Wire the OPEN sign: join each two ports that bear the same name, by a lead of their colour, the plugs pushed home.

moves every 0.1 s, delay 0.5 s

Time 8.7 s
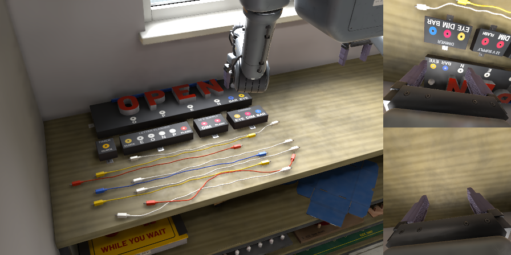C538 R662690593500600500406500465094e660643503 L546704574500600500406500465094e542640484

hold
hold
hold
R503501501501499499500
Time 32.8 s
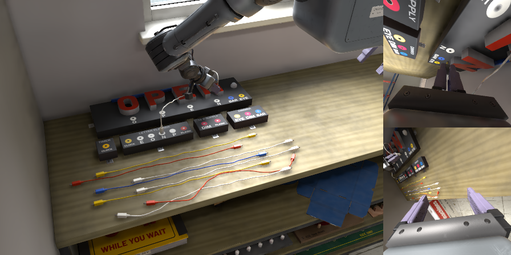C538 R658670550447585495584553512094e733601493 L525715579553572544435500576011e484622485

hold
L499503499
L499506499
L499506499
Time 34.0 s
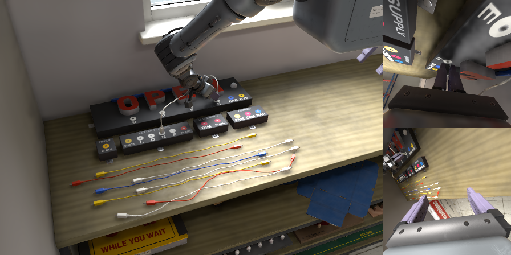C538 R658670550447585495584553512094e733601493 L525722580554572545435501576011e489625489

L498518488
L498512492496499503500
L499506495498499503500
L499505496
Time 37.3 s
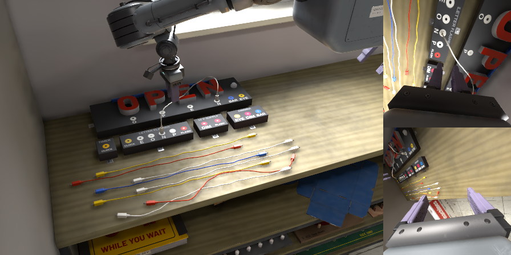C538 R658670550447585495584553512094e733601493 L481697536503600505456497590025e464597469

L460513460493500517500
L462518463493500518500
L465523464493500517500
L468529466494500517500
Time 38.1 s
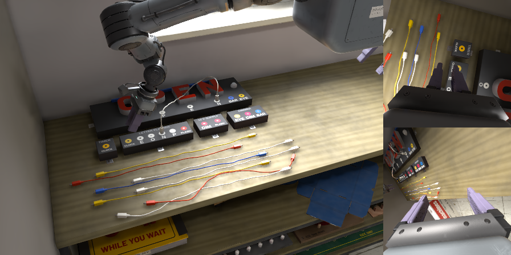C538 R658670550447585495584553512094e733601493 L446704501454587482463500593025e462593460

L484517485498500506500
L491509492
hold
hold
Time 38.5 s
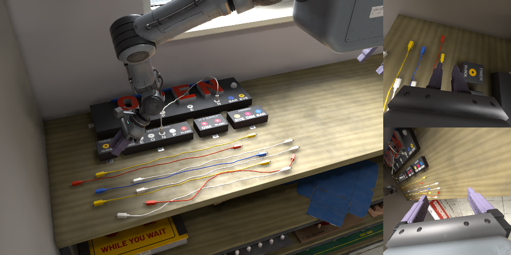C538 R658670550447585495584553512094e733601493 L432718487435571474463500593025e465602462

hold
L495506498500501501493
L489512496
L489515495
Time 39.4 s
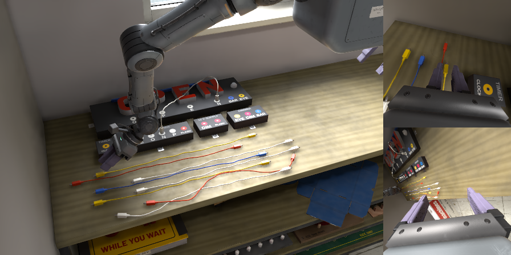C538 R658670550447585495584553512094e733601493 L424727480428564472463500593025e470610465

hold
L500500501501500500482
hold
L500500500
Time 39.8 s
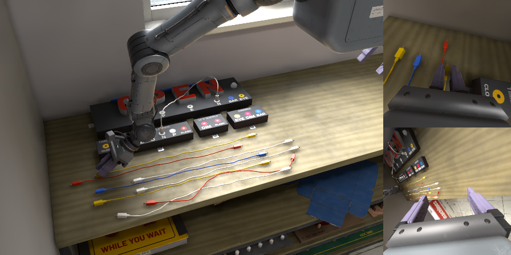C538 R658670550447585495584553512094e733601493 L421733479428564472464500593018e473615467

hold
hold
hold
hold
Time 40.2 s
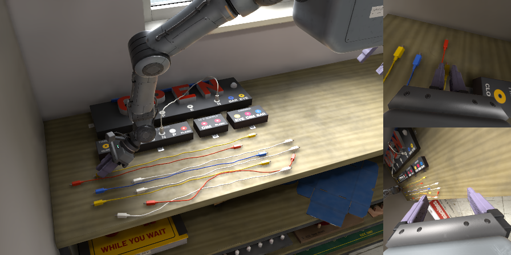C538 R658670550447585495584553512094e733601493 L421733479428564472464499593018e474615468

hold
hold
hold
L503487502501500498500e490486497
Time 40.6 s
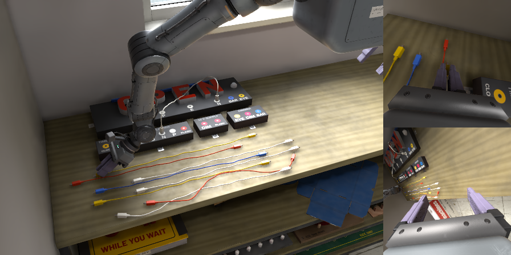C538 R658670550447585495584553512094e733601493 L421733479428564472464499593010e474615467

L507474504502500497500
L508462506505500493500
L513456507508501488500
L517453509510501486500
L522455513511500485500
L531462519512500485500
L538471523512501485500
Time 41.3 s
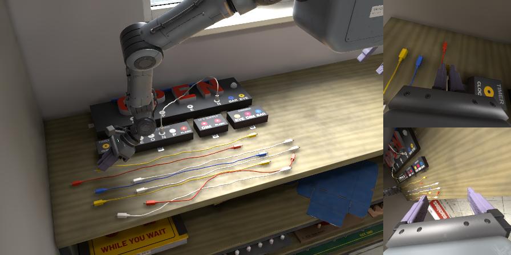C538 R658670550447585495584553512094e733600493 L423726480431567474464498593010e469609465

L543482525512501485500
L546491527511500484500
L548496529511500484500
L548498529512500485500
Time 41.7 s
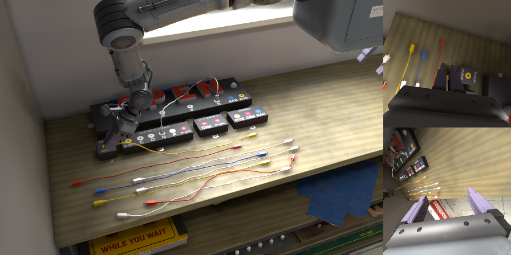C538 R658670550447585495584553512094e733601493 L432706485446583487463491593010e460587450

L548499528512498486500
L548499528511496487500
L548499529510492488500
L548498528509488489500
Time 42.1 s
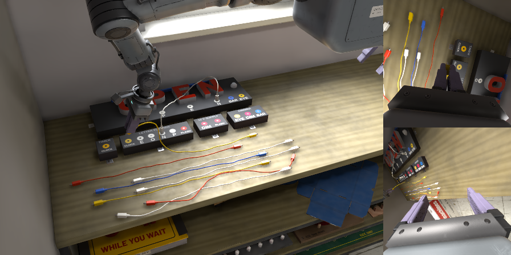C538 R658670549447585495584553512094e733601493 L451698497466594503461483591010e460578443

L548498527508487489500e500512514
L548498528508487489500
L548498529508487489500
L548499527508487489500
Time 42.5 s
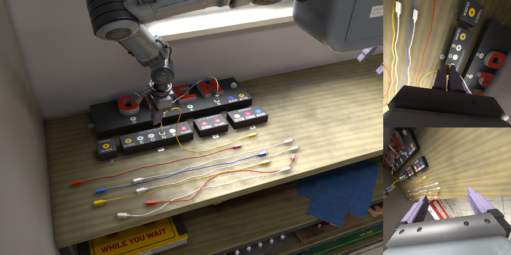C538 R658670550447585495584553512094e733601493 L472698509485597518453477585010e460579443

L548498527509487490500
L548498528509487490500
L549498528508487489500e508524519
L549499528508487489500
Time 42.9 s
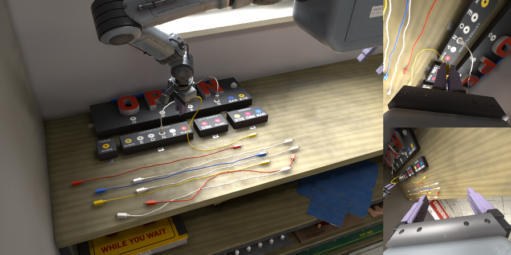C538 R658670550447585495584553512094e733601493 L493697522497596529433476570010e460585449

L547504528508487490500
L545511526508487490500
L540523523509488490500
L532534518509488490500e526536511
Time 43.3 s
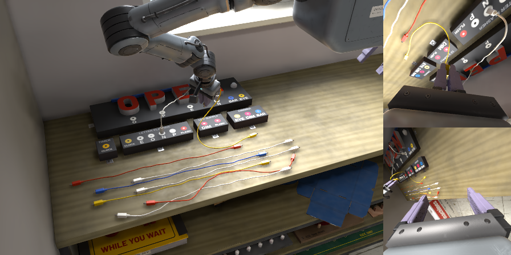C538 R658670550447585495584553512094e733601493 L515696534505591541417481552010e462594456

L522539512508489491500
L513538507506491493500
L507531503504494496500
L503522502
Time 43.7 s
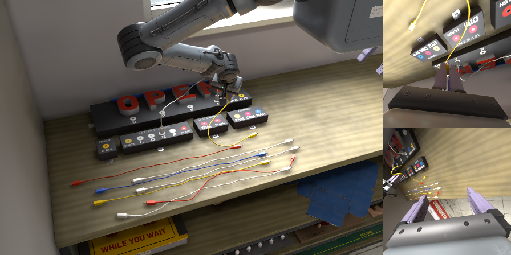C538 R658670550447585495584553512094e733601493 L535700546509584553406490533011e469608464

L500511501
hold
hold
hold
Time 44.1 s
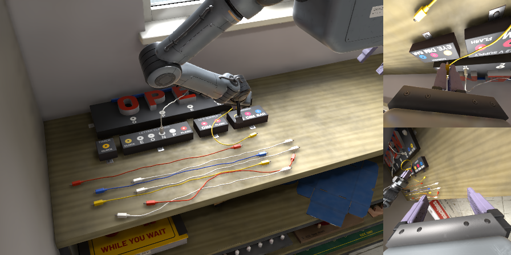C538 R658670550447585495584553512094e733601493 L544716551510577563401499517011e480623467

L500500500
hold
hold
hold
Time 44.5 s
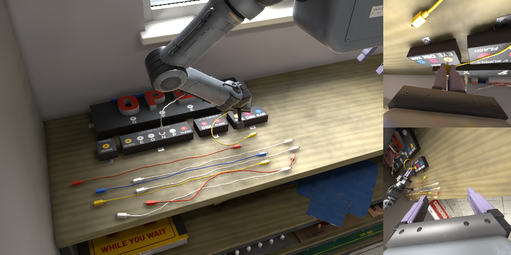C538 R658670550447585495584553512094e733601493 L545720551510577563401499516011e484626468

hold
hold
hold
hold
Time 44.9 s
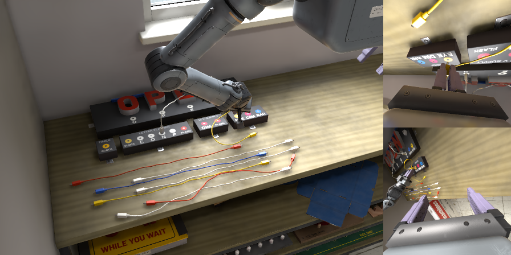C538 R658670550447585495584553512094e733601493 L545720551510577563401499516011e484626468

hold
hold
hold
hold
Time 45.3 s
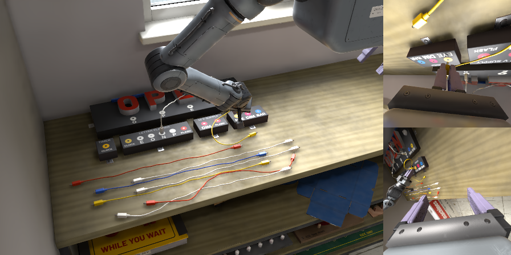C538 R658670550447585495584553512094e733601493 L545720551510577563401499516011e484626468

hold
L500500500500500499500
hold
hold
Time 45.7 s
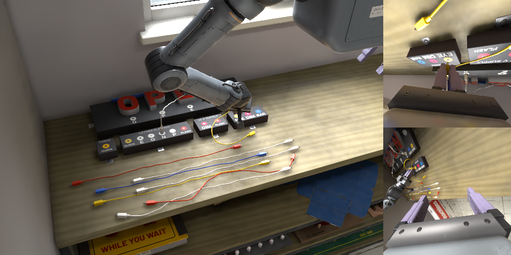C538 R658670550447585495584553512094e733601493 L545720551510577563401499516011e484626468

hold
L500503500
L500505500
L500505500
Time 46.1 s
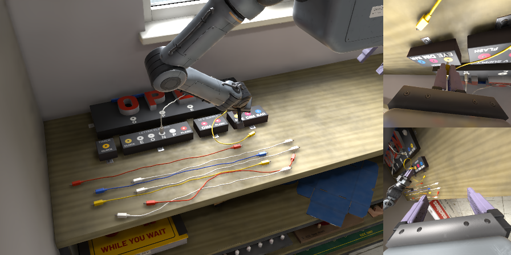C538 R658670550447585495584553512094e733601493 L545720551510577563401500516011e484626468

L500504500
L500506498499501500500
L500508495498501500500
L500512493496501501500
L500516491
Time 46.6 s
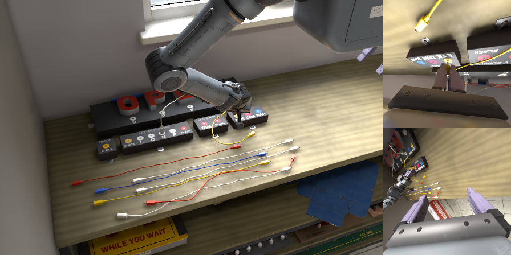C538 R658670550447585495584553512094e733601493 L545721551510577563401500516011e484627468

L499516489495501501500
L499517488
hold
hold
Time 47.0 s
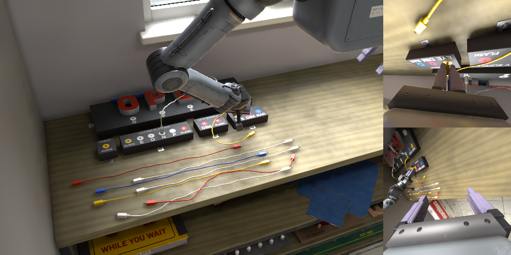C538 R658670550447585495584553512094e733601493 L544722551511576563401501517011e485627468

L500510493496500501500
L500505497498499501500e500500505
L500504498
L500503498499500500500
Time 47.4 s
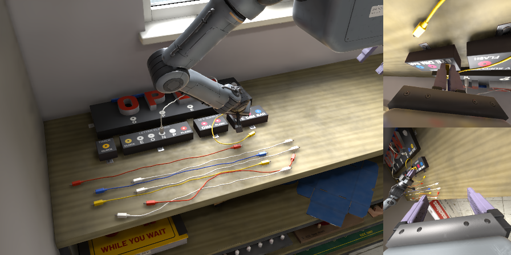C538 R658670550447585495584553512094e733600493 L544724551512577563402501517011e485628468

hold
hold
L501502499
L501501500500500500510
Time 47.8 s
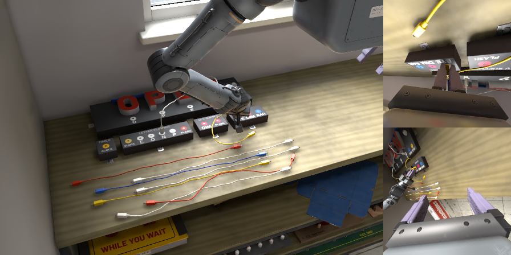C538 R658670550447585495584553512094e733601493 L544724551511577563401500517011e485628468

L501501501500500500506
hold
hold
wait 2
L499498498500500500508
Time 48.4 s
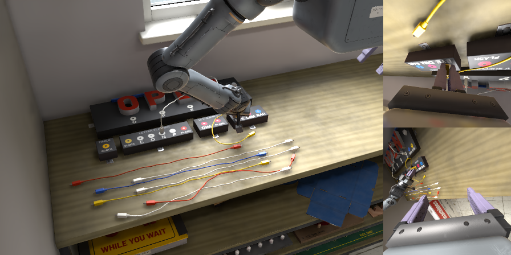C538 R658670549447585495584553512094e733601493 L544724551511577563401500517010e485627469

L498488491
L497477483500501500500
L496468480501507500500
L497460483502513499500
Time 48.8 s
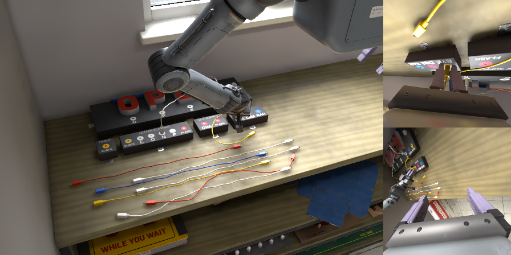C538 R658670550447585495584553512094e733601493 L545725551511577563401500517016e485628469

L499456488503516498500
L504458491503518498500e476467493
L517476491502518499500
L527498490502518499500
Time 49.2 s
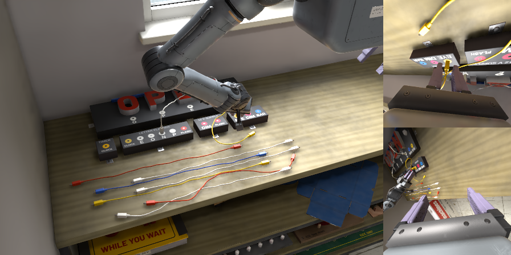C538 R658670550447585495584553512094e733601493 L544718546512577563402500519025e482625466

L528521489502518498500
L519536490503518498500
L511543490502518498500
L508542490502517499500
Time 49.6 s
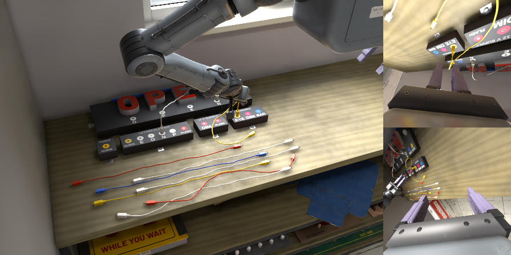C538 R658670549447585495584553512094e733601493 L545700541529574561409501542025e470611460

L505535493502512499500e512513514
L504526494501507500500
L501513497500503500500
L500504499
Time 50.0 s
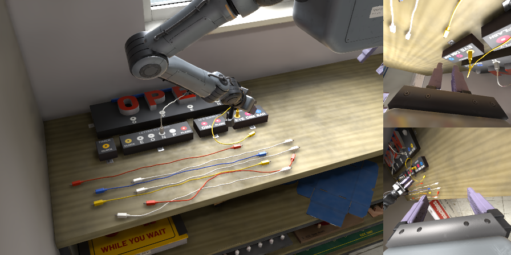C538 R658670550447585495584553512094e733601493 L555710536547571553424501566025e472614463

hold
hold
L502512502500500501493
L503523503
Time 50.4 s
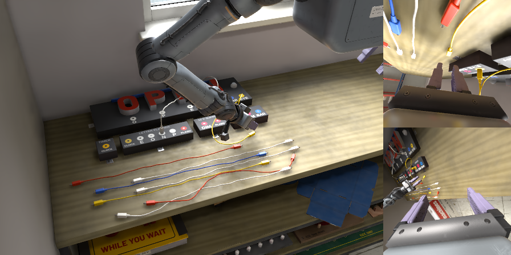C538 R658670550447585495584553512094e733601493 L557723534555569547436500576025e478620469

L503523502
L500517501
L499509500
hold
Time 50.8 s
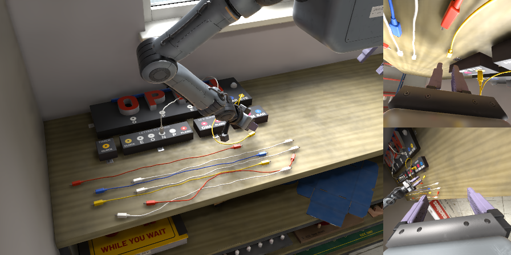C538 R658670550447585495584553512094e733601493 L557725533555569546436500577025e478620469

hold
L500500500500500500482
hold
hold
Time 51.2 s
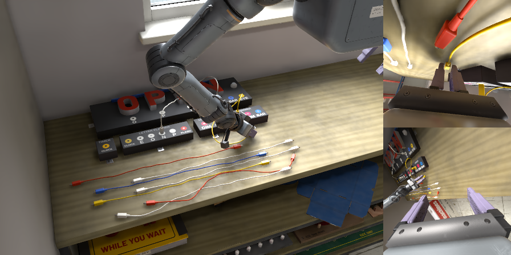C538 R658670550447585495584553512094e733601493 L558734534555570546436500577018e483625471

hold
hold
hold
L500489501501501502500
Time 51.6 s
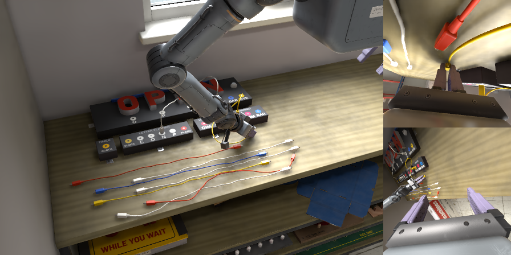C538 R658670550447585495584553512094e733601493 L558734534555570546436500577011e484626471

L500477503502503504500
L500473504504506508500
L501475504506509512500e487485505
L501476503507510513500e489486506
L500477503507510514500e490487505
L500477503507510514500
L501477505507510514500
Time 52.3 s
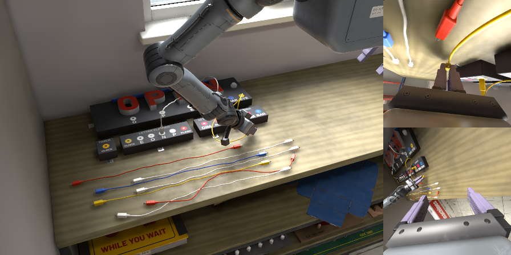C538 R658670550447585495584553512094e733601493 L558729535554571546438497578011e481623471

L500478508506510514500
L500479510506510514500
L500480513507510514500
L500482514507510514500
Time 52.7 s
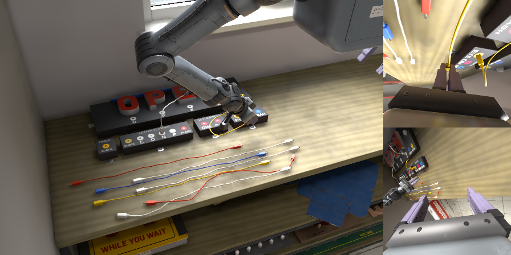C538 R658670550447585495584553512094e733601493 L558718536546576546452478585011e476617473

L499485517507510514500
L498487519507510514500
L498489520507510513500
L499491521506510513500e505496521
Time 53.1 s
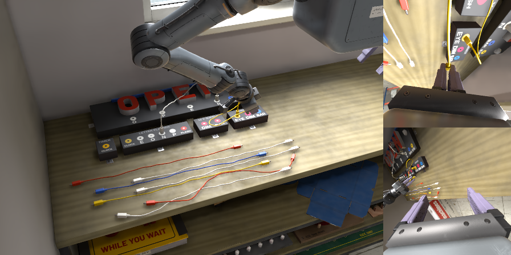C538 R658670550447585495584553512094e733601493 L558708539536580547472461588011e473613475

L498494523506510514500
L498495524506510515500
L498497523504510515500
L499498523502510515500
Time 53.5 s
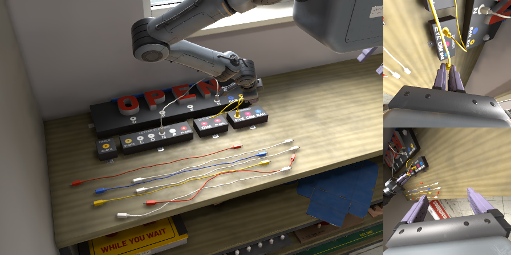C538 R658670550447585495584553512094e733601493 L557701547526582551496448585011e474611481

L498497524501510515500
L498497523501510516500
L497499523501510516500
L498500524501510515500
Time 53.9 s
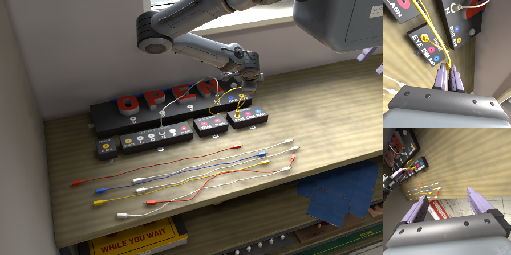C538 R658670550447585495584553512094e733601493 L557698556517581556521442579011e476610490

L498502523501509515500
L498505523502509516500
L498509521502510516500
L498512520501510515500
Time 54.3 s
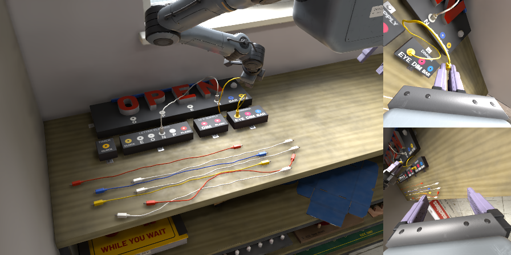C538 R658670550447585495584553512094e733601493 L556697567506583556546448572011e481609500

L498515517501510515500
L499518514501510516500
L499521512501510516500
L499522510501510515500
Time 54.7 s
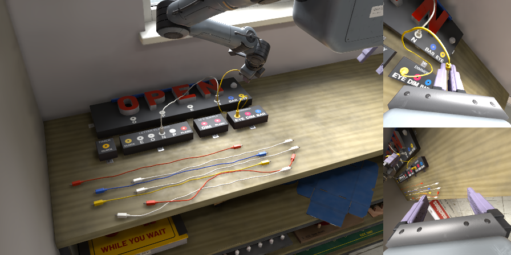C538 R658670550447585495584553512094e733601493 L555698577495582557567460563011e489609510

L499523507501510515500
L499523505501509514500
L500521504501506509500
L500517503501503504500
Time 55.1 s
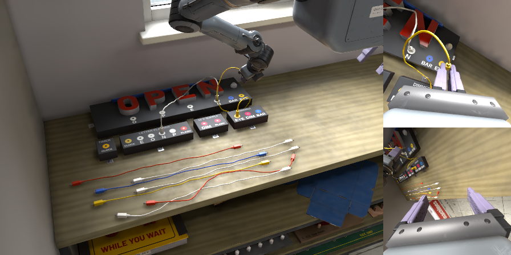C538 R658670550447585495584553512094e733601493 L554705585485578560583477550011e498608519

L499510501
hold
hold
hold
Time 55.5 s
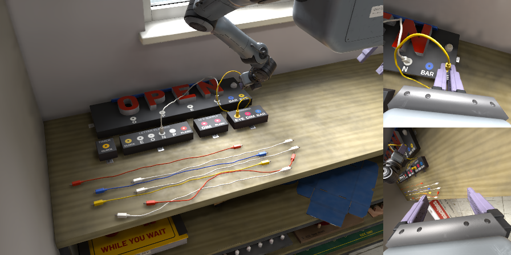C538 R658670550447585495584553512094e733601493 L553715589477573564593497537011e510610525

L500503501500499500500
L499506501
L500506500
L500505499
